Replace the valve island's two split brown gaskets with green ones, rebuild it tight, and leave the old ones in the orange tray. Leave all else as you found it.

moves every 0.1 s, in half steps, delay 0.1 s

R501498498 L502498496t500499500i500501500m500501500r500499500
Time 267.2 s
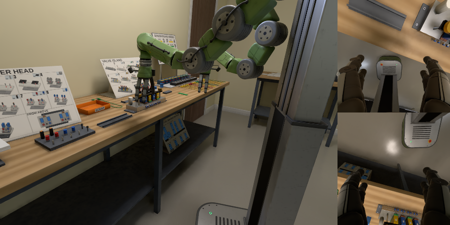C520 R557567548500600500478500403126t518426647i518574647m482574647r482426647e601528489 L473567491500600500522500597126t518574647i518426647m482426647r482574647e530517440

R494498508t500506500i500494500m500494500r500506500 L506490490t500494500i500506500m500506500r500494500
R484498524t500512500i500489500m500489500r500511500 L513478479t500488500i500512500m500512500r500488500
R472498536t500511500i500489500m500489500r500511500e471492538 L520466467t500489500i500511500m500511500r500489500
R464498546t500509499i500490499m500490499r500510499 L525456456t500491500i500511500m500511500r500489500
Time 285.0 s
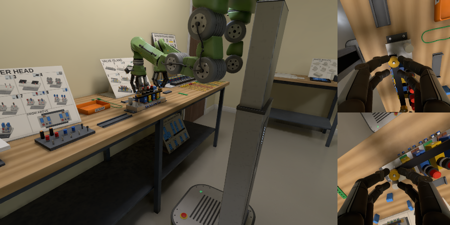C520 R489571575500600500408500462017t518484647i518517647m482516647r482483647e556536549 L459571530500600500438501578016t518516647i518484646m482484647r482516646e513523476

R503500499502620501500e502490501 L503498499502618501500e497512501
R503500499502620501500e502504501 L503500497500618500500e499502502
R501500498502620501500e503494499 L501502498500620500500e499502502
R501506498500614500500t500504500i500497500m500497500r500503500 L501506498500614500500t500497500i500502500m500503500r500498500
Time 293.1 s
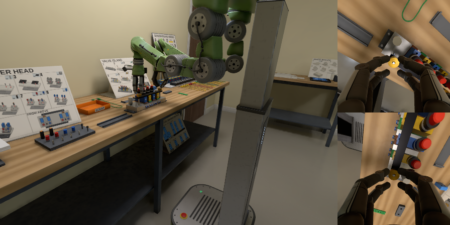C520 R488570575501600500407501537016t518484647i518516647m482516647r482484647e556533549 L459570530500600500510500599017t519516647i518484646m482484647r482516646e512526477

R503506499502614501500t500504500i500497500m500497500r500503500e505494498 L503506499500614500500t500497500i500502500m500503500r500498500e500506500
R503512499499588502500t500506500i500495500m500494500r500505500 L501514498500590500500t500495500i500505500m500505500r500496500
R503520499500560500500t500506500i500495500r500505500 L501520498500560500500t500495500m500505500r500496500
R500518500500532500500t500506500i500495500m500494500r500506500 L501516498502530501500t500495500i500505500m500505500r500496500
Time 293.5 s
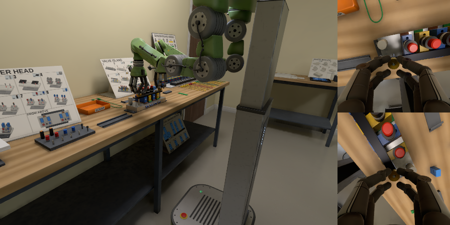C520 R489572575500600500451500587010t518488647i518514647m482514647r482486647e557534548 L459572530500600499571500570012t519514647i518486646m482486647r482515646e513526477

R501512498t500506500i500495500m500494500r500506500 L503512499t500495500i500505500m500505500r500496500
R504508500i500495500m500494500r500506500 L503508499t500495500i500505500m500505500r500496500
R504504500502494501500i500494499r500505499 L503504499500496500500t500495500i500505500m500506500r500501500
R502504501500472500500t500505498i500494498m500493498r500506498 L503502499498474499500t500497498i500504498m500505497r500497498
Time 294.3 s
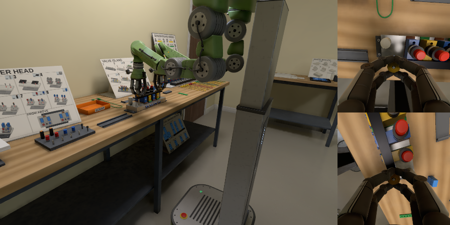C520 R488575575500600500426500567000t520498646i518508647m482503646r482494647e557535548 L459575529500600500543500590000t519504646i518495645m482494646r482506645e513529477

R503498499500382500500r500517491 L502498501500384500500
R503498499500384500500 L502498501500384500500t499490495
R503498499500384500500 L503498499500384500500r500486494
R503498499500384500500e505472498 L503498499500384500500
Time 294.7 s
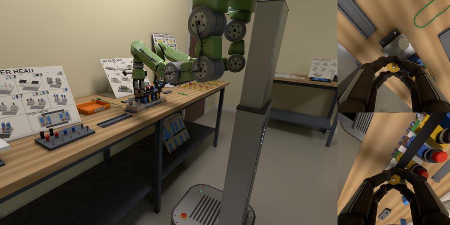C520 R488575575500600500401500486000t520500645i518507646m482503645r482495646e558531548 L459575529500600500460500592000t519503646i518495645m482495646r482506645e512534477

R504498500500384500500 L502498501500384500500
R504498500500386500500e500492500 L502498501500386500500
R504498500500386500500 L503498499498384499500
R504498500500384500500 L503498499498384499500
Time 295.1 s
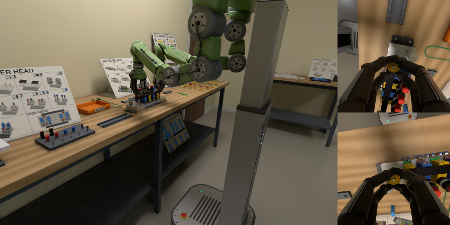C520 R488575575500600500446500416000t520500645i518507646m482503645r482495646e559527548 L459575529500600501404500529000t520503646i518495645m482495646r482506645e511538478

R504498500500384500500 L500498500500384500500
R504498500500384500500 L503498499499384502500
R504498500500384500500e495516502 L503498499498386499500e504466495
R504498500500384500500e495528502 L501498498500384500500
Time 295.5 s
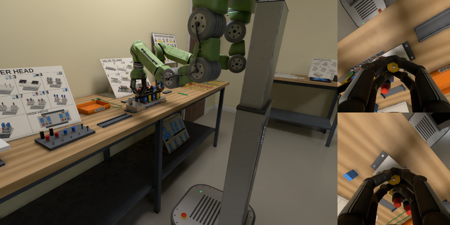C520 R488575575501600500529499404000t520500645i518507646m482503645r482495646e559524547 L459575530500600500416500446000t520503646i518495645m482495646r482506645e510541479

R504498500501386503500 L503498499500384500500
R504498500500384500500 L503498499500384500500
R504498502500384500500 L503498499500384500500
R504498502500384500500e495512502 L503498499500384500500e503474497
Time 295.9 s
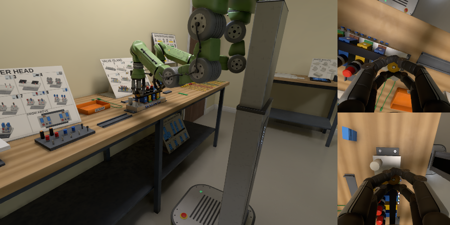C520 R488575575501600500592499460000t520500645i518507646m482502645r482494646e559526547 L459575530500600500486500401000t520503646i518495646m482495646r482505645e510540479

R504498502500384500500e495522502 L503498499500384500500
R504498502499384502500 L503498499500384500500
R504498502499384502500 L503498499500384500500
R502498501500386500500 L503498499500384500500
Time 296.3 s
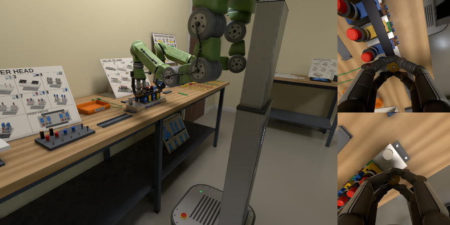C520 R488575575500600500590500543000t520500645i518507646m482502645r482494646e559527547 L459575530500600500566500425000t520503646i518495646m482495646r482505645e511539479

R503498499500388500500e495516502 L503498499500386500500e504474495
R503498499499404502500 L503498499500406500500
R503498499499428502500 L503498499502430501500
R503498499500460500500 L503498499502460501500
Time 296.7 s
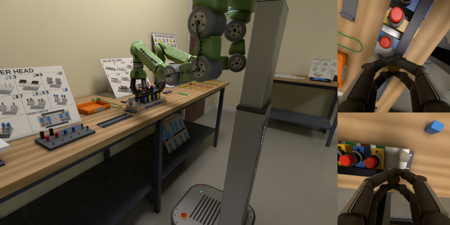C520 R488575575500600500536500593000t520500645i518507646m482502645r482494646e559527547 L459575530500600500600500490000t520503646i518495646m482495646r482505645e511537478

L503498499500486500500
Rt498506497i500486493m500489495r500515493
Rt498505498i500488495m500492496r500512495
hold
Rm500491496
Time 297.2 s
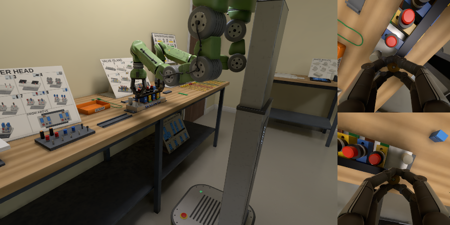C520 R488575575500600500526500597000t520500645i518507647m482503645r482494647e559526547 L459575529500600500600500502000t520503646i518495646m482495646r482505645e511538478

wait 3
Rt498503498i500490495m500493496r500511495 L504496500t499493496i500512494m500513493r500488494
R503498499t499496500i500497498m500501499r500503498 Lt499501499i500503498m500504497r500497498
Rt499488501i500506500m500510501r500494500 Lt499510500i500493500m500493500r500507500
Rt499486501i500509500m500512501r500491500 Lt499512501i500489501m500490501r500510501
Rt498487501i500509500m500513501r500490500 Lt499511501i500489501m500490501r500511501
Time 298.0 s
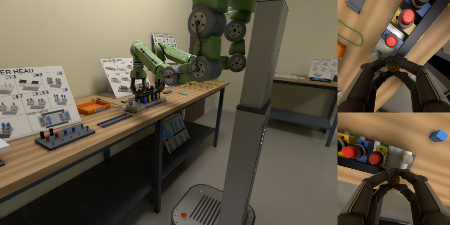C520 R488575575500600500526500597000t520495645i518508646m482505645r482493646e559526547 L459575529500600500600500502000t519507645i518493646m482493646r482507645e511538478

Rt498491500i500507500m500510501r500493500 Li500491501m500492501r500508502
Rt499497500i500502500m500503500r500497500 Lt500501500i500497500m500496500r500503500
Rt500501500m500499500 Li500501500m500499500r500499500
Rr500501500 Lm500501500
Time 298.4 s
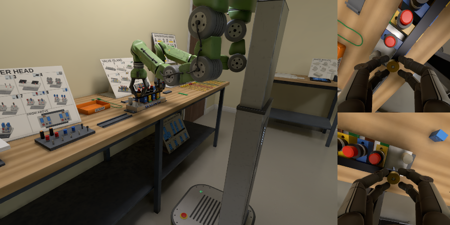C520 R489575575500600500526500597020t518482646i518517646m482518647r482483646e559526547 L459575530500600500600500502019t518517646i518482647m482483647r482517647e511538479

Rt500502500 L501498498m500502500
R503496499
R503494499 L503494499
R503490499500510500500 L503490499500510500500
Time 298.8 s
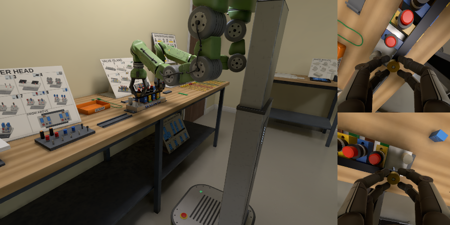C520 R488575575500600500526500597017t518484646i518517646m482516646r482484646e559526547 L459575530500600500600500502017t519516646i518484647m482483647r482516646e511538479

R503484499500528500500 L501484498500530500500
R501480498500558500500 L501480498500558500500
R501480498502592501500 L503480499500590500500
R503484499500612500500 L503484499500612500500
